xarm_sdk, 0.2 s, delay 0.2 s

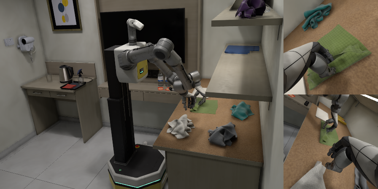R 513 -115 104, 0 0 -100, 43 90 0, 25, tips 15 30 134, 25 71 136, 7 71 135, -11 71 131. L 536 159 30, -35 0 -94, -94 0 35, 20, tips 16 -32 133, 25 -69 135, 7 -70 135, -12 -69 131. Base. Camera 884 -1787 887, -37 85 -36, 92 38 -7
right.set_servo_cartesian([512.8, -115.4, 104.0, 179.9, 0.1, 154.8])
right.set_gripper_position(203)
right.move_thumb(15.2, 30.1, 134.2)
right.move_index(24.9, 70.9, 135.6)
right.move_middle(6.8, 71.2, 135.2)
right.move_ring(-11.2, 71.4, 131.3)
left.set_servo_cartesian([536.4, 158.9, 30.3, 159.7, 0.0, -90.1])
left.set_gripper_position(167)
left.move_thumb(15.6, -32.4, 133.4)
left.move_index(24.9, -68.5, 135.0)
left.move_middle(6.5, -69.5, 134.8)
left.move_ring(-11.6, -69.2, 130.6)
base.move(0.0, 0.0, 0.0)

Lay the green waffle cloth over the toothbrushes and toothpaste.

right.set_servo_cartesian([512.9, -115.4, 103.5, 179.9, 0.1, 154.8])
right.set_gripper_position(206)
right.move_thumb(14.9, 30.1, 134.6)
right.move_index(25.1, 70.7, 135.8)
right.move_middle(6.7, 70.6, 135.3)
right.move_ring(-11.3, 70.6, 131.2)
left.set_servo_cartesian([540.7, 158.0, 31.8, 147.7, -0.2, -90.0])
left.set_gripper_position(21)
left.move_thumb(15.6, -37.8, 132.3)
left.move_index(24.2, -64.0, 134.1)
left.move_middle(6.5, -67.8, 134.8)
left.move_ring(-11.6, -69.0, 130.6)
